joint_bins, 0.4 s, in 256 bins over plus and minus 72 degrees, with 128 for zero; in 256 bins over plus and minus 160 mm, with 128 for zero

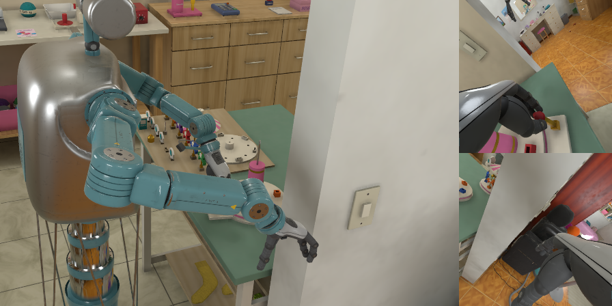R joints 66 111 -77 105 101 -37 -8, 347 -570 265, 0 0 -100, 100 0 0, 96, tips 15 -12 123, 21 106 124, 4 106 125. L joints 55 22 -80 96 53 -49 1, 405 -40 89, 1 -3 -100, -33 94 -3, 15, tips 15 -30 125, 21 -60 126, 4 -59 125. Torso joints 389. Base. Camera -193 -1385 1084, 37 79 -50, 92 -39 7

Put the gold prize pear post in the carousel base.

128 128 128 128 128 128 128 255 128 128 128 128 128 128 128 128 128 128 128 128 128 128 128 128 55 127 134 129 128 122 129 128 125 128 128 128 128 128
